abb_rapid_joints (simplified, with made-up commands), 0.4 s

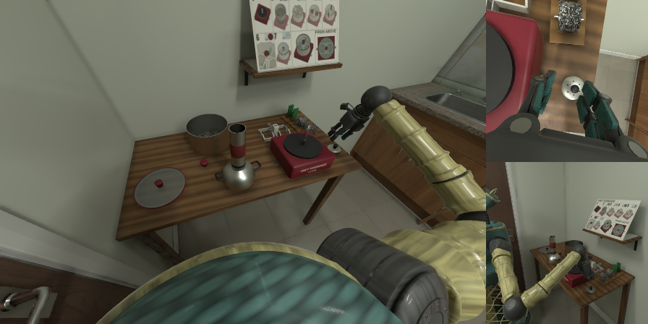R joints 142 112 58 113 -106 -95 17, 501 -741 115, 32 -8 -94, -25 -97 0, 50. Torso joints 533. Camera 122 -40 602, 62 -30 -72, -44 -90 0
MoveAbsJ [142.5,112.5,57.9,113.1,-106.4,-94.7,17.1], v10, fine, tool0;
g_MoveTo 49.7;
Set_torso [532.7];

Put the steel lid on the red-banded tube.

MoveAbsJ [142.7,113.4,56.3,111.4,-108.3,-92.8,15.0], v100, fine, tool0;
